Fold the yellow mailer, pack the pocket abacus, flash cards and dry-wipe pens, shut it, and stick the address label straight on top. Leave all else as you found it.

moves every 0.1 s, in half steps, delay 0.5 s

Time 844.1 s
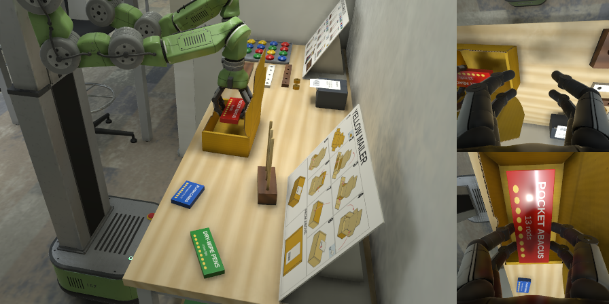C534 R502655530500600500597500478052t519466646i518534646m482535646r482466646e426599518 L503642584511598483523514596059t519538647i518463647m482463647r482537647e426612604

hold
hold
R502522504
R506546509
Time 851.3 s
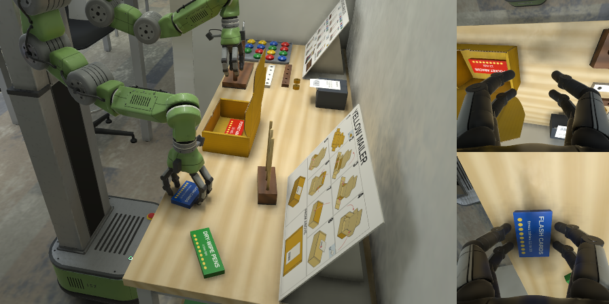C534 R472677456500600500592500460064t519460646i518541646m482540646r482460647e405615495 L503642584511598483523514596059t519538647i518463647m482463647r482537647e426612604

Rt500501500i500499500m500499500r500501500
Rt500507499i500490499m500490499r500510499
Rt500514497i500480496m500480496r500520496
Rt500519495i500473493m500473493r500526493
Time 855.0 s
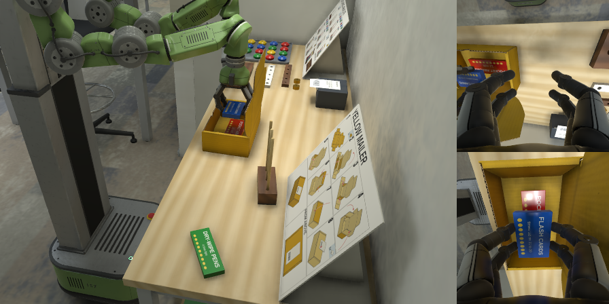C534 R503654536500600500597500477052t519467646i518535646m482535646r482467646e428599520 L503642584511598483523514596059t519538647i518463647m482463647r482537647e426612604

R497556498
R498554499
R497548500
R497536500
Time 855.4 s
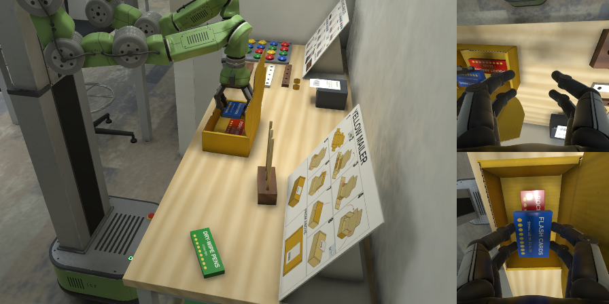C534 R504656536500600500597500477052t519467646i518535646m482535646r482467646e428599520 L503642584511598483523514596059t519538647i518463647m482463647r482537647e426612604

R497528500
R497524500
R498514499
R497504498
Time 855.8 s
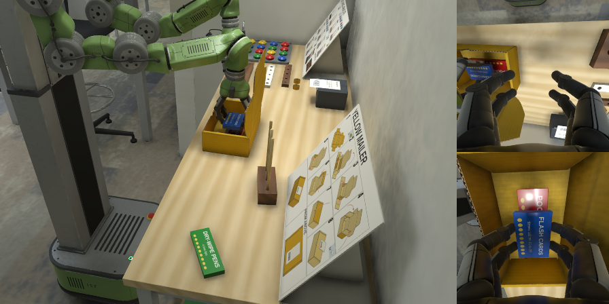C534 R504668536499600500597501477052t519467646i518535646m482535646r482467646e428604520 L503642584510598483523514596059t519538647i518463647m482463647r482537647e426612604

hold
hold
Rt500513497i500480495m500480495r500519495
Rt500504499i500493499m500493499r500507499
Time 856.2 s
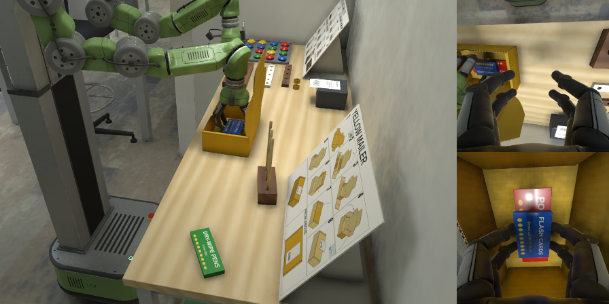C534 R504673536500600500597500477052t519467646i518535646m482535646r482467646e428606520 L503642584511598483523514596059t519538647i518463647m482463647r482537647e426612604

Rt500499500i500501500m500501500r500499500
Rt500499500i500501500m500501500r500499500
Rt500499500i500501500m500501500r500499500
Rt500498500i500501500m500501500r500498500
Ri500501500m500501500
Ri500501500m500501500r500499500
R498492499
R498462499r500499500
R495432496i500499500m500499500
R486420482500500497500
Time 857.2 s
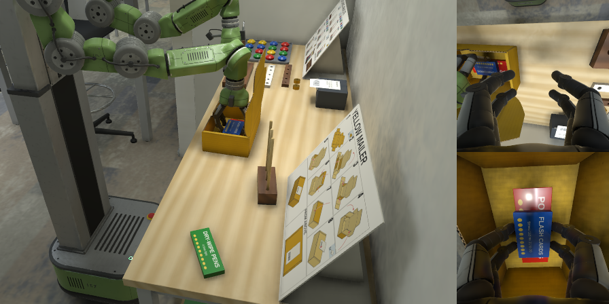C534 R503673536500600500597500477059t519463646i518538646m482538646r482464647e428606520 L503642584511598483523514596059t519538647i518463647m482463647r482537647e426612604

R477424465499500494500
R466436449498500493500e459498478 Le503498500
R461448435496500492500
R464468409
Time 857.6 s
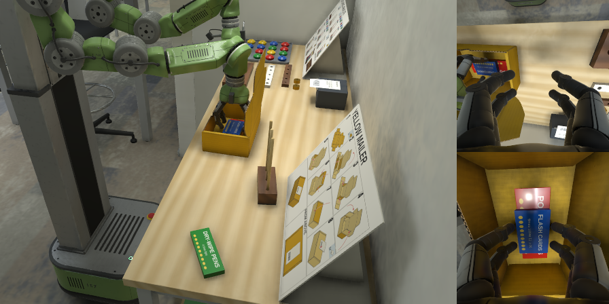C534 R503663535501600500597499477059t519463646i518538646m482538646r482463647e427604520 L503642584510598483523514596059t519538647i518463647m482463647r482537647e426612604

R468486387
R470496374
R472496373500500500500
R474494372500496500500
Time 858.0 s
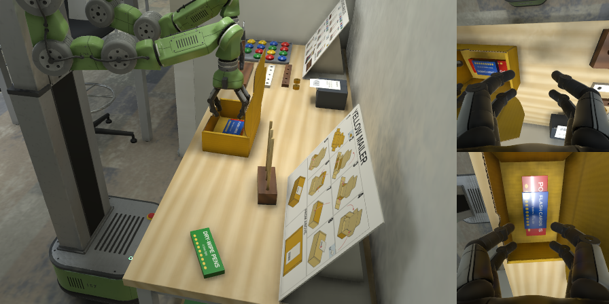C534 R497651523507600498597493478059t519463646i518537646m482537647r482463646e418603516 L503642584510598483523514596059t519538647i518463647m482463647r482537647e426611604

R477496372499492502500
R486496371498484503500
R494500370498478503500
R498500370498476503500
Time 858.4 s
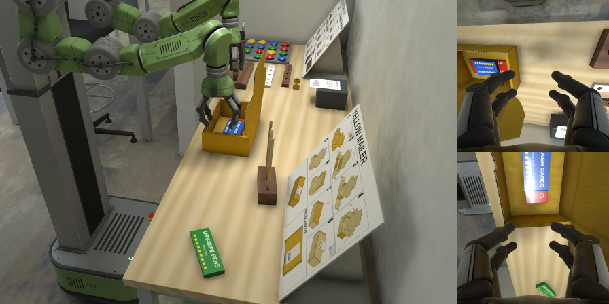C534 R491650497507600499597493478059t519463646i518537646m482537646r482463646e412603508 L503642584510598483523514596059t519538647i518463647m482463647r482537647e426611604

R498500370498476503500
R497498372498474503500
R497496372498474503500
R497496372498474503500
